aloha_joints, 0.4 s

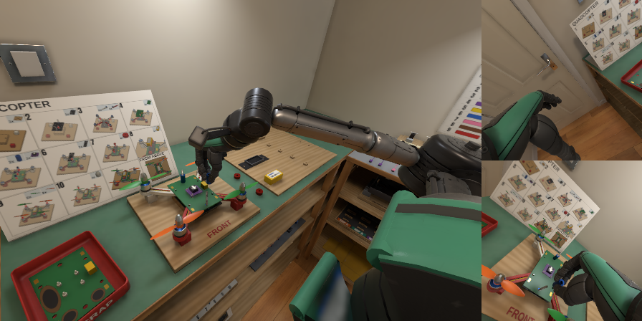R joints 110 93 -91 135 69 -71 46, 436 -311 1009, 4 -3 -100, 100 -3 4, 3, tips 16 37 124, 24 55 126, 6 57 125, -10 43 56, -22 42 51. L joints 52 75 -14 130 74 -94 42, 432 287 1085, 1 0 -100, -100 1 -1, 96, tips 15 12 123, 21 -106 124, 4 -106 125, -13 -107 122, -28 -104 102. Torso joints 229. Base. Head -46 26. Camera 128 -65 1302, 56 -64 -52, -71 -70 10
[0.915, 1.309, -0.242, 2.275, 1.295, -1.646, 0.733, 1.00, 0.015, 0.012, 0.123, 0.021, -0.106, 0.124, 0.004, -0.106, 0.125, -0.013, -0.107, 0.122, -0.028, -0.104, 0.102, 1.927, 1.623, -1.587, 2.352, 1.202, -1.245, 0.803, 0.04, 0.016, 0.037, 0.124, 0.024, 0.055, 0.126, 0.006, 0.057, 0.125, -0.010, 0.043, 0.056, -0.022, 0.042, 0.051, 0.229, 0.000, 0.000, 0.000, -0.798, 0.455]

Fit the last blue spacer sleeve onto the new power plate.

[0.914, 1.310, -0.241, 2.275, 1.296, -1.645, 0.733, 1.00, 0.015, 0.012, 0.123, 0.021, -0.106, 0.124, 0.004, -0.106, 0.125, -0.013, -0.107, 0.122, -0.028, -0.104, 0.102, 1.910, 1.610, -1.596, 2.366, 1.175, -1.241, 0.836, 0.00, 0.018, 0.051, 0.119, 0.022, 0.046, 0.122, 0.006, 0.049, 0.121, -0.010, 0.043, 0.056, -0.021, 0.041, 0.051, 0.229, 0.000, 0.000, 0.000, -0.796, 0.455]
